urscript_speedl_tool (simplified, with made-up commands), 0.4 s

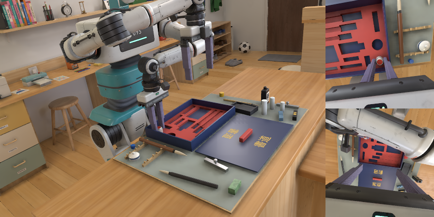R 97 300 972, 0 100 0, 65 0 76, 128. L -88 514 972, 0 100 0, -65 0 -76, 30. Base. Camera 554, -6 41 91, 99 14 0

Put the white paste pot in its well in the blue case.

right: speedl(in_tool([0.000, 0.000, 0.000, 0.00, 0.00, 0.00]), a=5)
right: rq_move(0)
left: speedl(in_tool([0.000, -0.001, 0.017, 0.00, 0.00, 0.00]), a=5)
left: rq_move(214)
set_base([0.000, 0.000, 0.000])
